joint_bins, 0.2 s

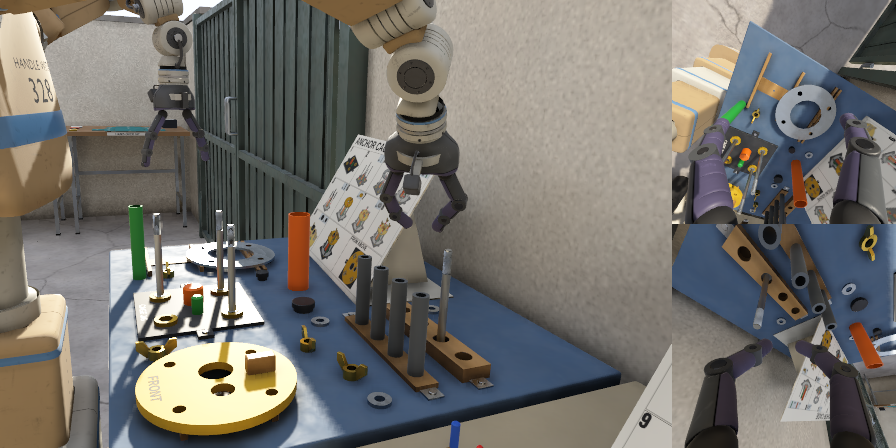R joints 109 33 -125 71 -39 25 2, 573 -247 196, 31 38 -87, -76 65 1, 26, tips 0 -22 146, 0 21 147. L joints 131 46 -122 131 -71 20 21, 306 299 221, 0 0 -100, 86 50 0, 126, tips 0 75 146, 0 -74 147. Torso joints 548. Base. Camera 182 -869 367, 38 89 -24, 92 -38 3

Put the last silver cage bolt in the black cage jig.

119 117 126 97 130 138 127 54 128 128 128 128 128 128 128 128 128 129 128 128 128 255 128 128 128 128 128 128 128 128 128 128
